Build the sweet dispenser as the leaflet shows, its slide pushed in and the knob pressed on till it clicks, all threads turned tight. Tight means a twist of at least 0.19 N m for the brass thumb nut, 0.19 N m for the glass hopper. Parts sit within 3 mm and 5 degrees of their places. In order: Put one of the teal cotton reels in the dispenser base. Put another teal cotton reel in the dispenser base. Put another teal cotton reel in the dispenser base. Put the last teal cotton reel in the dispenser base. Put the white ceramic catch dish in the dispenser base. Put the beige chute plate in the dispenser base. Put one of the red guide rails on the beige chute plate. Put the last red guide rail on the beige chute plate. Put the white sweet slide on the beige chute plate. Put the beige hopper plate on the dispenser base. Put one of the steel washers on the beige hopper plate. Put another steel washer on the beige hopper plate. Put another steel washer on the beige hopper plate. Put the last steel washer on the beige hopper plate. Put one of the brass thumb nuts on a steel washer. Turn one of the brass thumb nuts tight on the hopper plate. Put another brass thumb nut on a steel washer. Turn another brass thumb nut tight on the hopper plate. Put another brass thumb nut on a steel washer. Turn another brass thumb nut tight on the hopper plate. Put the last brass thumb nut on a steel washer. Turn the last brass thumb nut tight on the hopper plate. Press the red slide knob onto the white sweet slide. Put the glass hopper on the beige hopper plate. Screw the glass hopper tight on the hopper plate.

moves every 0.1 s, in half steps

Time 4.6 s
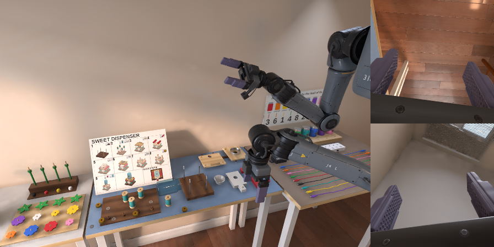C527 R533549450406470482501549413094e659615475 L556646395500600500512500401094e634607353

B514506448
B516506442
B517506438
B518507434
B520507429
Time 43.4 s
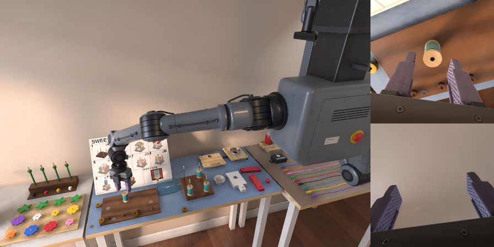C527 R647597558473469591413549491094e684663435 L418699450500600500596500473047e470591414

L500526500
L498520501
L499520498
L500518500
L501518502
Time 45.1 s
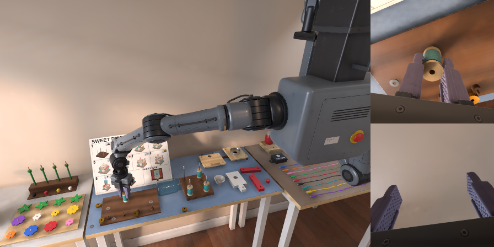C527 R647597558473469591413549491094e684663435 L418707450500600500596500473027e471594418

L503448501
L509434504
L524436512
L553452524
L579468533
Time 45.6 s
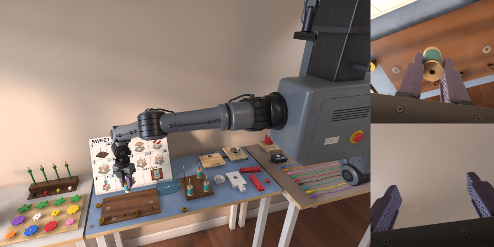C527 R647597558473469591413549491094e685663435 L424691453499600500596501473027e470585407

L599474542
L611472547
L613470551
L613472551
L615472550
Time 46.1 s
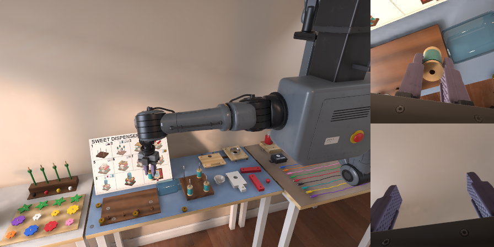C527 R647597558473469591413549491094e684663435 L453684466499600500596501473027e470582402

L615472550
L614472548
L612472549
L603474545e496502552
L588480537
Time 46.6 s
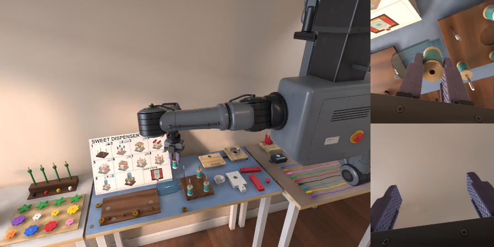C527 R647597558473469591413549491094e684663435 L484676479499600500596501473027e469583412

L559496525
L532514513
L512512505
L503504501
hold
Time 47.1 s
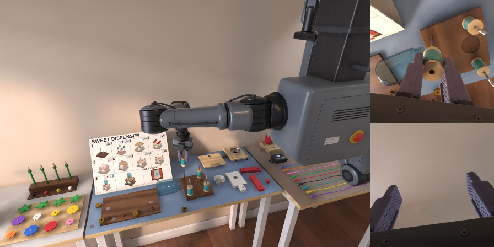C527 R647597558473469591413549491094e684663435 L492677483500600500596500473027e470585418

hold
L500506500
L499510498
L499512498
L500510500
L500506500
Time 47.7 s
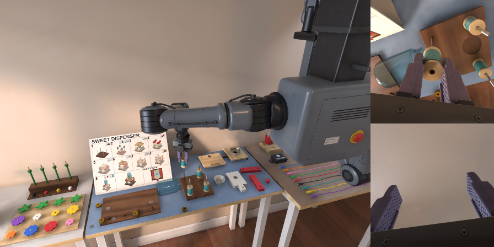C527 R647597558473469591413549491094e684663435 L492679483500600500596500473027e470585419

hold
hold
L500500500
L500504500
L500520500
L500538500
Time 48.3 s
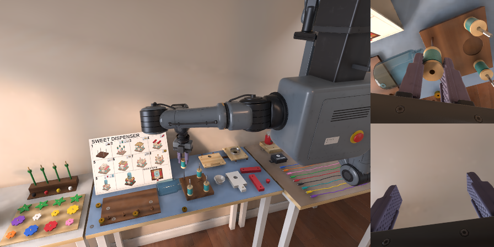C527 R647597558473469591413549491094e684663435 L492681483500600500596500473027e470586419

L501550502
L501558502501502502500
L500560500
L500560500
L500552500
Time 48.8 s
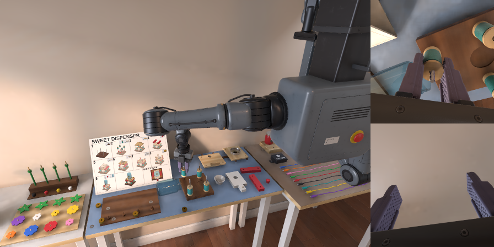C527 R647597558473470591413549491094e684663435 L492697483499600500596501473027e471591423

L500542500
L499526498
L500512500500500500520
hold
hold
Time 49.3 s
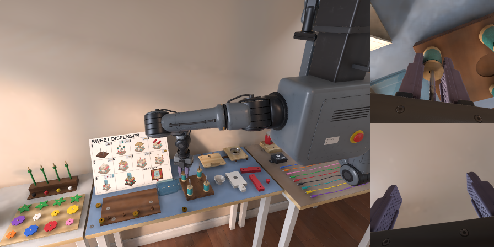C527 R647597558473469591413549491094e684663435 L492703483499600500596501473027e471593425

hold
hold
hold
hold
hold
L500476500
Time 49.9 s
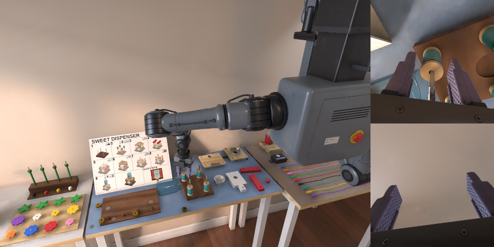C527 R647597558473469591413549491094e684663435 L492703483499600500596501473047e471593425

L500448500
L498426501
L502416499
L522418499500502500500
L546430501499504498531
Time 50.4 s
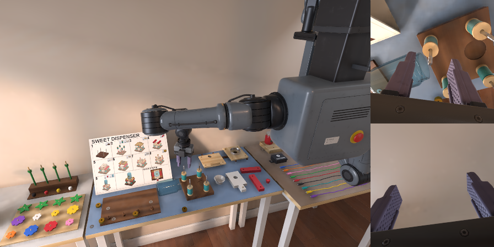C527 R647597558473469591413549490094e685663435 L494684483499600501596501472047e470587420

L578464502499508498500e503492532
L606496503498510501500
L620514504498512501500
L624520504499512498500e522518588
L619522502499512498500e531502601
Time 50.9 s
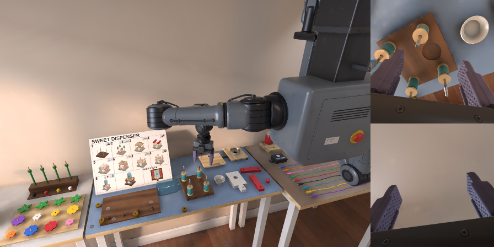C527 R647597558473469591413549491094e684663435 L522682484500600500593500463078e473589436

L607524502500512500500e538500602
L584536501500508500500
L557550501500506500500
L530560500
L512562501
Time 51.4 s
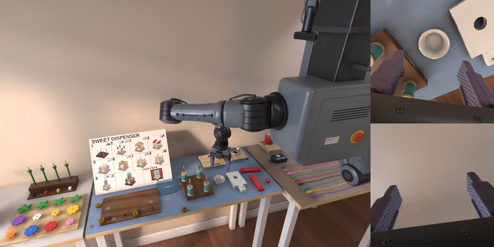C527 R647597558473469591413549491094e684663435 L542693484499600500590501456078e482595455

L504558498
L502548499
L500528500
hold
hold
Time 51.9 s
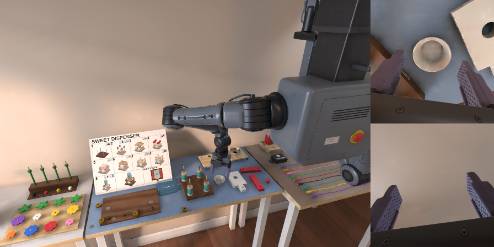C527 R647597558473469591413549491094e684663435 L543704484499600500590501456078e484601456

hold
L498518501
L498536501501502497500
L500536500
L499526498500500500500
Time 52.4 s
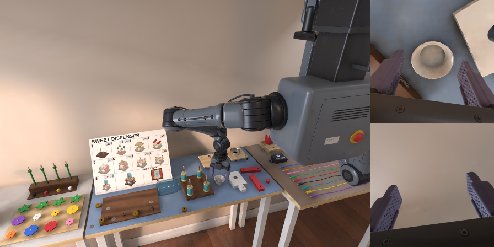C527 R647597558473470591413549491094e684663435 L542709484500600500590500456078e485603455

L500520500
L500518500
L500510500
hold
L500500500
L500500500500500500473
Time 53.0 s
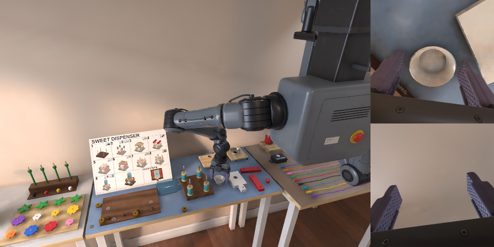C527 R647597558473469591413549491094e684663435 L542713484500600500590500456078e485605455

hold
hold
hold
hold
hold
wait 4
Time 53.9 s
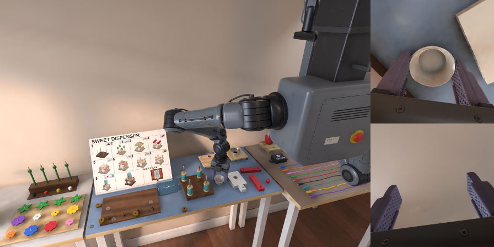C527 R647597558473469591413549491094e684663435 L542713484500600500590500456059e485605455

L500476500
L499450498
L490430498e482460492
L478422493e474450482
L454432486
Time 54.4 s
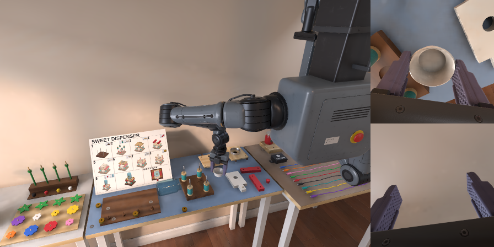C527 R647597558473469591413549490094e685663435 L539697483500600501590500456059e481597453

L429450477
L412468470
L412484470
L431510478
L458532486
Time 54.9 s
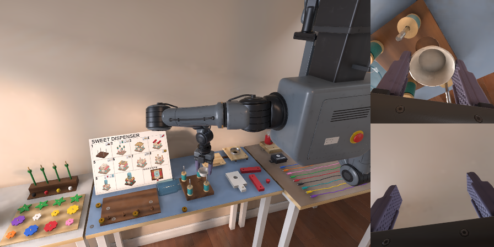C527 R647597558473470591413549490094e685664435 L518693476500600500590500456059e472590431

L480546492
L492550498
L497548499
L500542500
L500524500
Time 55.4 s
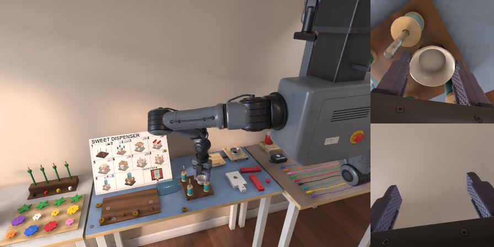C527 R647597558473469591413549491094e684664435 L517705475500600500590500456059e473594432

hold
L498500501
hold
hold
L500504500
L500510500
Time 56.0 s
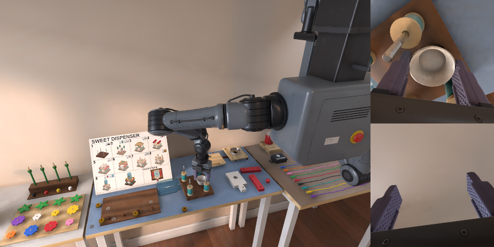C527 R647597558473469591413549491094e684664435 L517706476500600500590500456059e473595432

L500512500
L502510499
L500506500
hold
hold
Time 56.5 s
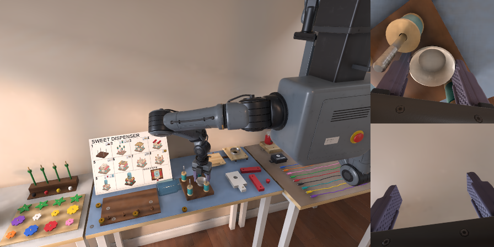C527 R647597558473469591413549491094e684664435 L517708476500600500590500456059e473596433

hold
hold
L500500500500500500519
hold
hold
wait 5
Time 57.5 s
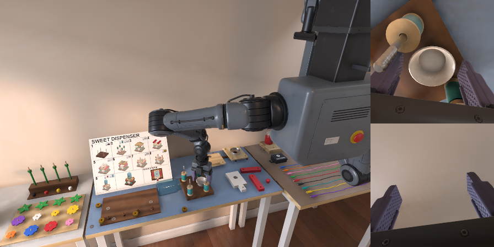C527 R647597558473469591413549491094e684664435 L517708476500600500590500456078e473596433

L500472500e496482497
L500442500
L498420501
L500410500500498500500
L506408508500488500500
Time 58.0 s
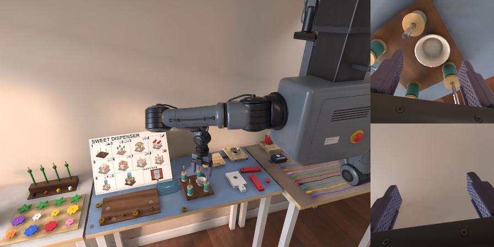C527 R647597558473469591413549490094e685663435 L517692476500600501590500456078e471589428

L512420518498472501500
L518454534498450501500
L525490543500432500460
L530512548499426498460e517504561
L530518548499424498460
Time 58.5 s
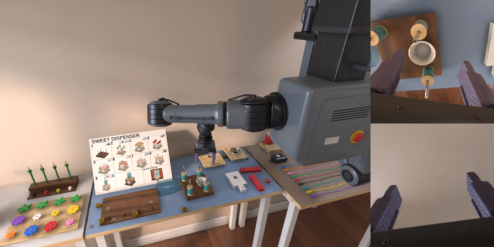C527 R647597558473469591413549491094e684663435 L522682485500600500600500504078e473587437

L528520549500424500500
L528522549500424500500
L528522549500424500465
L528520549501424502500
L527520547501424502500
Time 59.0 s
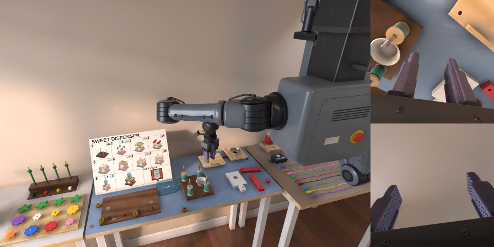C527 R647597558473469591413549491094e684663435 L530688498500600500572500570034e480592452

L528520549500424500500
L527520547500424500500e531520542
L528520549500424500500e531514540
L527520547502424499500
L526518545500428500500e533514537
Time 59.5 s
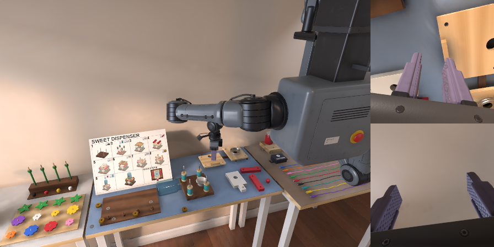C527 R647597558473469591413549491094e684663435 L537694511500600500507500600032e489598464

L521514536500442500500e529502534
L514510526501460502500e522500524
L506506511501480502500e510500510
L502502504500494500500
hold
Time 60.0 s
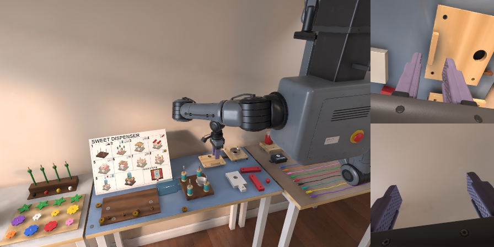C527 R647597558473469591413549491094e684663435 L541696517500600499475501597032e494598470

hold
L500518500502500499500
L499538498
L498546496
L500540500
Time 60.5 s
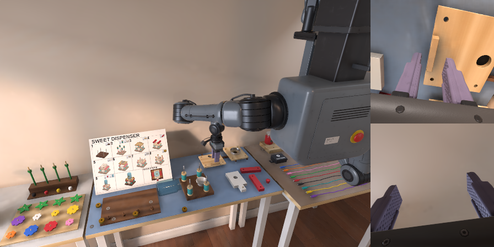C527 R647597558473470591413549491094e685663435 L540703517500600500474500597032e495602469

L500530500
L499522498
L497516499
L500514500
L501512502
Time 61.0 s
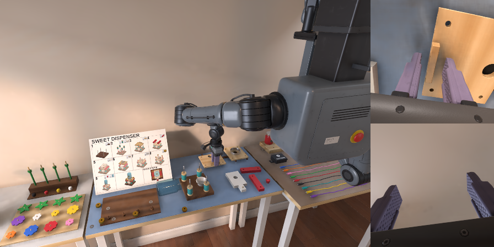C527 R647597558473469591413549491094e684663435 L540709517500600500474500597032e496605469

L500510500
L500506500
hold
hold
L500498500500500500468
hold
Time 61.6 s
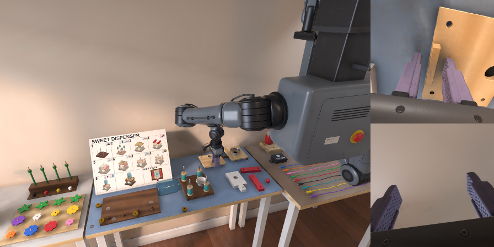C527 R647597558473469591413549491094e684663435 L540710517500600500475500597032e497606469

hold
hold
hold
hold
hold
hold
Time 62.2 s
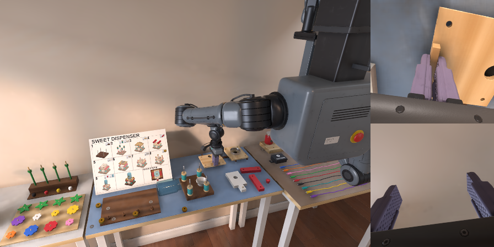C527 R647597558473469591413549491094e685663435 L540710517500600500475500597009e497606469

L500474500
L500444500
L499418503
L496408497500502500500e478446496
L489406488500512500500e474430493
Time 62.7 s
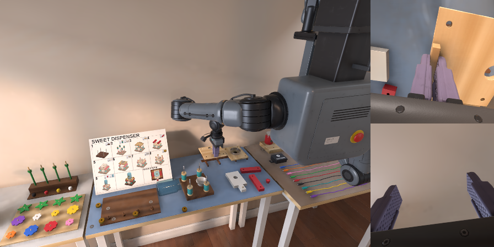C527 R647597558473469591413549491094e685663435 L540692517500600501476499597009e493597468

L473416474500524500500e468420483
L450442449498546501500e452434453
L430470428498564501500e444454428
L422488417498574501500
L422492417500576500500
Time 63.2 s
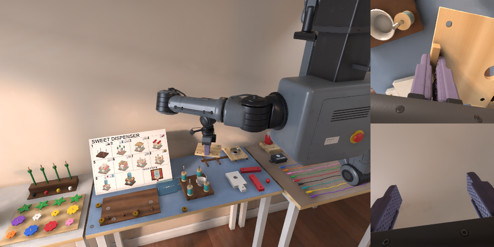C527 R647597558473470591413549490094e685663435 L524680500500600500530500596009e480582454

L420494418500576500500
L420494418498576501500
L420494418498576501500
L422494421500574500500
L429496427500570500500
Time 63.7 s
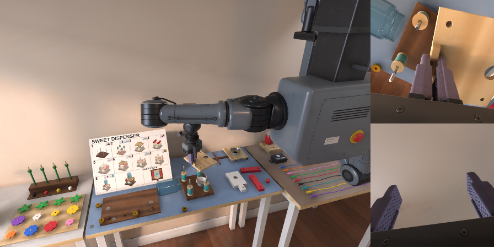C527 R647597558473470591413549490094e685663435 L502679477500600500585500553009e470581422

L440498434500560500500
L459508456500542500500
L476518476500524500500
L489514492
L496504497500502500500
